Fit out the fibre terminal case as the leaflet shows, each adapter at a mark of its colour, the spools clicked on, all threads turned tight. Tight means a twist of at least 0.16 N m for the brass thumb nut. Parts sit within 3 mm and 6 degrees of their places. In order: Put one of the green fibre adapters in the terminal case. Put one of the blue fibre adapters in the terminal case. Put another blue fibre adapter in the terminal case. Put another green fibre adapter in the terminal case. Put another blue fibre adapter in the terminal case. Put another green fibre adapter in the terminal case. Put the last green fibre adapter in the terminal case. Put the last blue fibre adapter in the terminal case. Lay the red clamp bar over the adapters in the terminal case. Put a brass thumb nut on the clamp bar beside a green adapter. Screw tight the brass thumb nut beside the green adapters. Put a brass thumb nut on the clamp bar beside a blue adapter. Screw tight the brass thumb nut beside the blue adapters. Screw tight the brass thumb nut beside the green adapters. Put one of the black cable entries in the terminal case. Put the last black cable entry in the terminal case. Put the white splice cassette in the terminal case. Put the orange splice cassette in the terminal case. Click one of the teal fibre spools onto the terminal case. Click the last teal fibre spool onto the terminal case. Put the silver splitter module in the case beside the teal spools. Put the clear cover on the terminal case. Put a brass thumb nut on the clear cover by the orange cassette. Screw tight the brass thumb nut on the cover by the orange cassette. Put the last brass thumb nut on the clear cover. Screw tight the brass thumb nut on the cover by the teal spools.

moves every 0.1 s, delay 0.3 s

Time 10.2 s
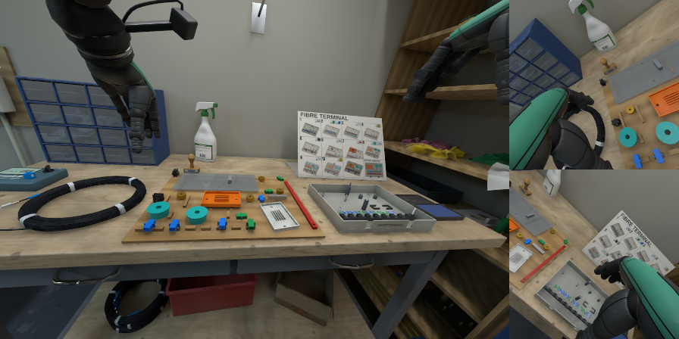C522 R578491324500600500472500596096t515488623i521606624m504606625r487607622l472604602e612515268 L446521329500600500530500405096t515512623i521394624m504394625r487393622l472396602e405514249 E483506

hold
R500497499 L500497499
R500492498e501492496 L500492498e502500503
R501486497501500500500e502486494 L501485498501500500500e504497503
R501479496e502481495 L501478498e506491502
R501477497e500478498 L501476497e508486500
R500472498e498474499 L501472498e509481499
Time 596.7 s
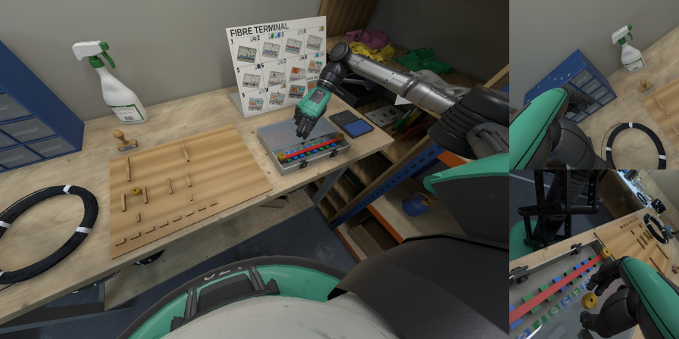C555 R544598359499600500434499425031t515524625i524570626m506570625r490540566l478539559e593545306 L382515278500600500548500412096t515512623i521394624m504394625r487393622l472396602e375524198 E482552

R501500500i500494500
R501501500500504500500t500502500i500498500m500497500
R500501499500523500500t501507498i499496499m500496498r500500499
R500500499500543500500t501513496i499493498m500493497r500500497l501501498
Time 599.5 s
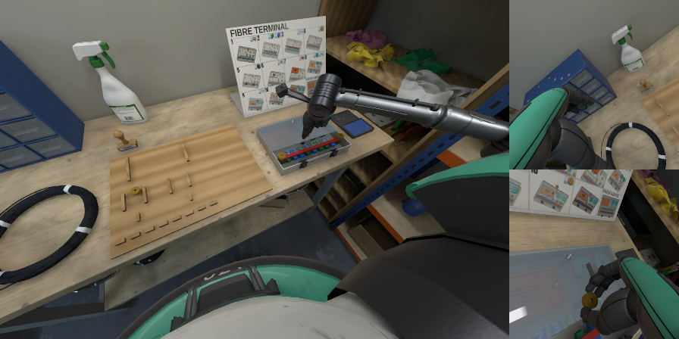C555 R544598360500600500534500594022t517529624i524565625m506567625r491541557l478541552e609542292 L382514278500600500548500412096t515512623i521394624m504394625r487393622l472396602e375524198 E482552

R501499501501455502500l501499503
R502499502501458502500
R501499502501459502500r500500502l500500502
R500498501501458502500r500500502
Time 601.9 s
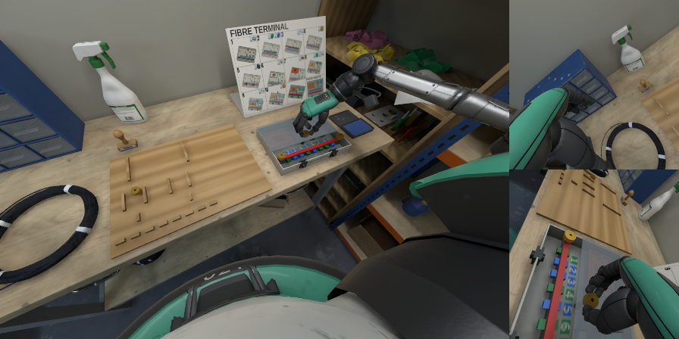C555 R544598359501600500400501491016t515533624i524563625m507565625r490540562l479539556e610540291 L382514278500600500548500412096t515512623i521394624m504394625r487393622l472396602e375524198 E482552

R499499499500541500500t501513496i499494498l500501498
R499500499500540500500
R499500499499542500500r500501499l500501499
R499500499499546500500
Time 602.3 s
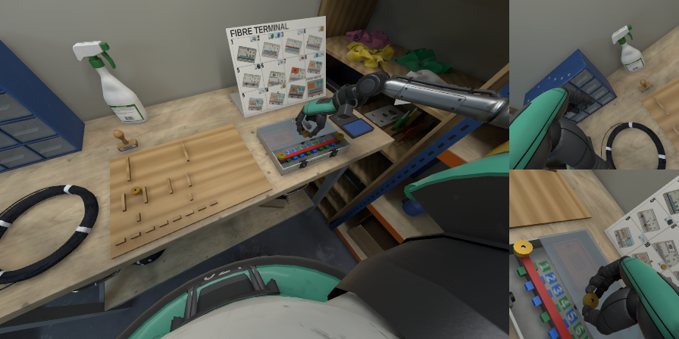C555 R544598359501600500423501564016t515532623i523563625m506565625r490540559l479540553e617534282 L382514278500600500548500412096t515512623i521394624m504394625r487393622l472396602e375524198 E482552

R500500500500550499500
R500500500500553499500r499501499e481517528
R500500501499555499500
R501500501499555498500
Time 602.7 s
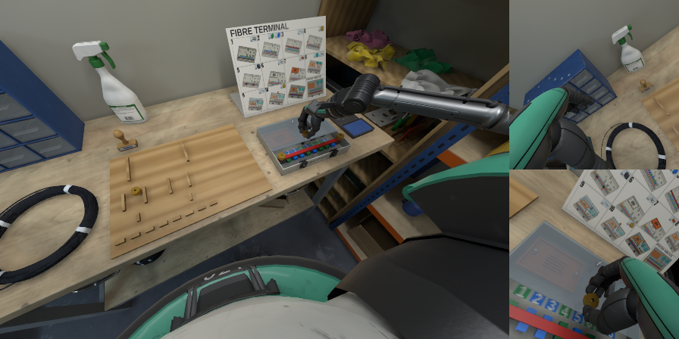C555 R544598359500600499474501597016t515533623i523563624m506565625r490542557l478541551e616535282 L382514278500600500548500412096t515512623i521394624m504394625r487393622l472396602e375524198 E482552

R501500501499546498500t500507498i500497499m500495498
R501499500499526498500t500501500i500500501m500500501
R501499500499499499500t499500500i500501500m500502500r501500500
R501499499500471500500t500499500i500502500m500502500
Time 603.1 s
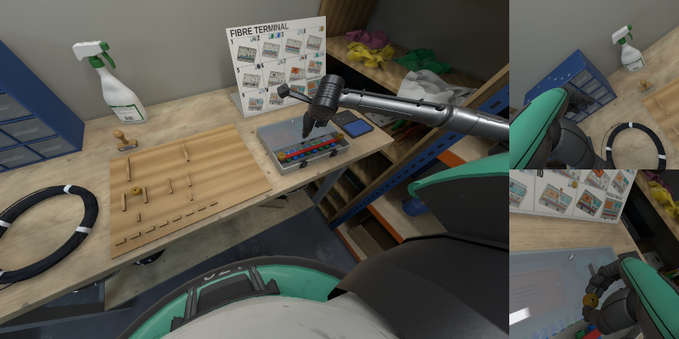C555 R543598360499600501548500588016t516532624i523563624m506565625r490542556l478541551e607543294 L382514278500600500548500412096t515512623i521394624m504394625r487393622l472396602e375524198 E482552

R501499498500452500500i500503500m500503500
R501499497500445500500t500498499i500504500m500503500
R501499498501445501500
R500499499501448502500
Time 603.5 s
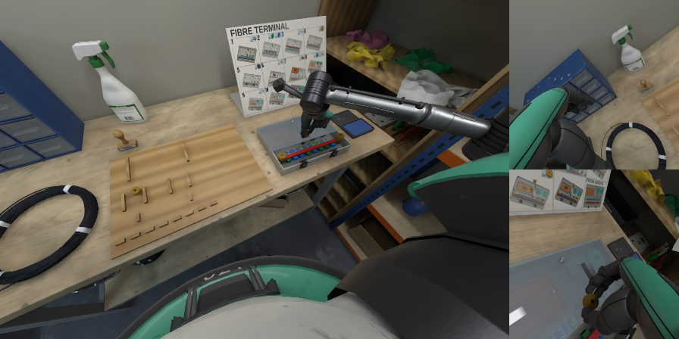C555 R544598360500600500559500581019t515530624i524563625m506566625r490542556l478541551e606544295 L382515278500600500548500412096t515512623i521394624m504394625r487393622l472396602e376524198 E482552

R500499499501451502500t500498500r500499501l500500501
R501498500501455501500t500497501i500501500m500501500r499500503
R502498501501458501500t500497501i500502501r499499503l500498505
R501499501501459501500t500497501r500499507l500499503
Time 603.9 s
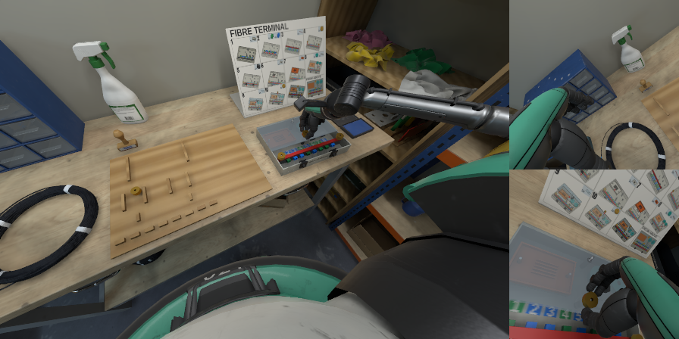C555 R544598359501600499479501598025t516528623i524567625m506569625r491542556l478541551e615536283 L382514278500600500548500412096t515512623i521394624m504394625r487393622l472396602e375524198 E482552

R501499501501458502500r500499506
R500499502500457501500l501498503
R500499502500454501500r500500502l501498503e486510523
R500500501500449501500r500500502
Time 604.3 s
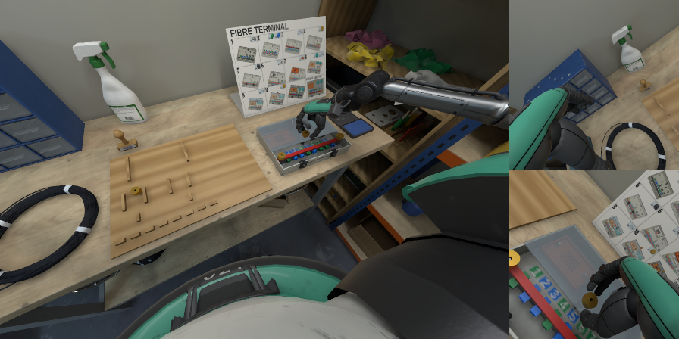C555 R544598359501600500431501573029t515525624i524569625m506570625r490541559l478540554e617534281 L382514278500600500548500412096t515512623i521394624m504394625r487393622l472396602e375524198 E482552

R500499502501445501500l500500502
R500501500500444500500
R500500501500445500500l500501501
R500500501500446499500
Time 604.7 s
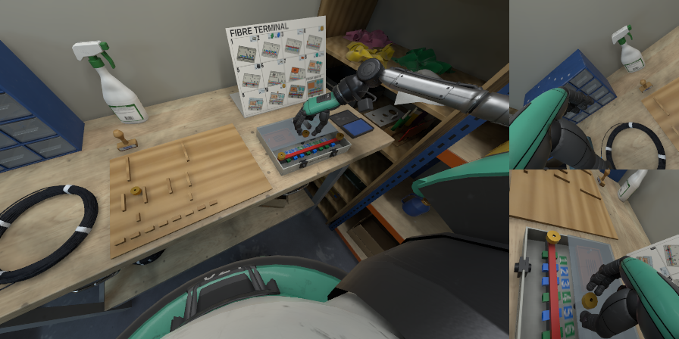C555 R544598359500600500400500507030t515524624i524569626m506570625r490541565l479538558e611538290 L382514278500600500548500412096t515512623i521394624m504394625r487393622l472396602e375524198 E482552

R500500501500462499500
R500500500500483499500
hold
hold
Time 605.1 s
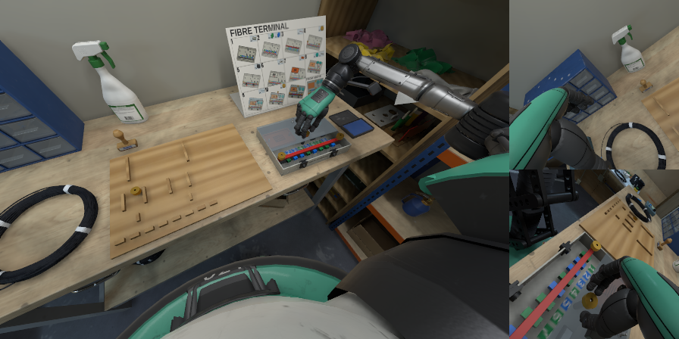C555 R544598359499600500424499435030t515524624i524569626m506570625r490541566l479539559e596545304 L382514278500600500548500412096t515512623i521394624m504394625r487393622l472396602e375524198 E482552

R501501499t500502500i500498500m500499500
R500501499t500505500i500494500m500496500
R500501499500501500500
R500501499500505500500t500505500m500496500
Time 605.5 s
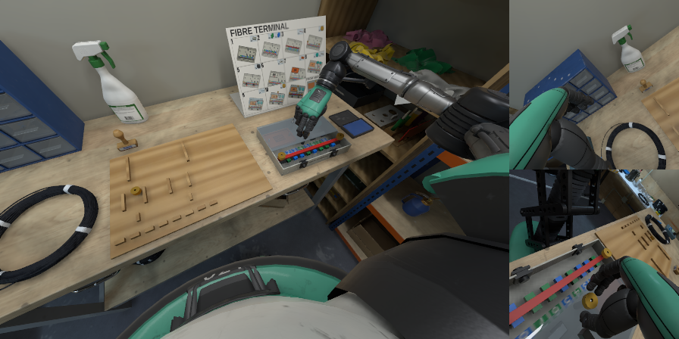C555 R544598359499600500435500424030t515524624i524569626m506570625r490541566l479539559e593545307 L382514278500600500548500412096t515512623i521394624m504394625r487393622l472396602e375524198 E482552

R500500499500523500500m500499500
R500500499500542500500t500509497i499495498m500496498r500500498l500500499e532492474
R501499499500553500500t501513496i499493498m500494498r500500497l501500497
R501499499499556500500t501511496m500495498
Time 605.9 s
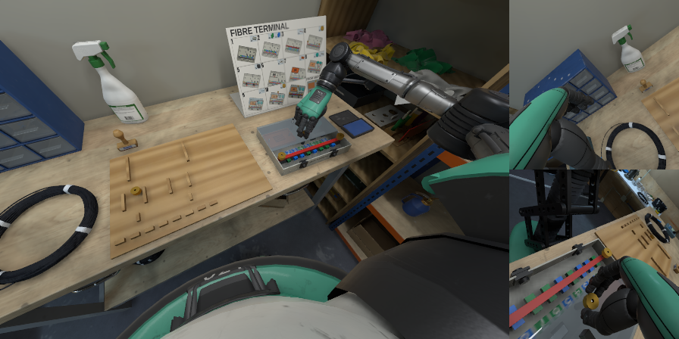C555 R544598359500600500433500426021t515529624i524564626m506566625r490541566l479539559e594545306 L382514278500600500548500412096t515512623i521394624m504394625r487393622l472396602e375524198 E482552

R500498499500556501500t502513496i499492498m500493498r500500497
R499498499500554501500i499491498r500500497l501501498
R499498499500550501500t503512497l501501498
R499499499500545501500t503511497i498492498r500500497l500500498
